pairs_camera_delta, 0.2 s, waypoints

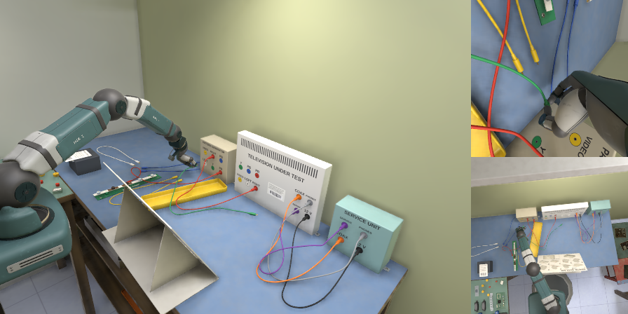R -193 46 1422, 67 62 40, -55 5 83, 1, tips 18 35 107, 19 56 108, 6 45 62. Base. Camera 720, 5 -90 -43

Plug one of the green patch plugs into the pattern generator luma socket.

position x=+13 y=+3 z=+6 rotation rx=-5.3 ry=-4.4 rz=-4.2 thumb thumb_x=+0 thumb_y=+6 thumb_z=-2 index index_x=+1 index_y=-6 index_z=-4 middle middle_x=+0 middle_y=+0 middle_z=+0 | base forward=+0 left=+0 turn_left=+0.0
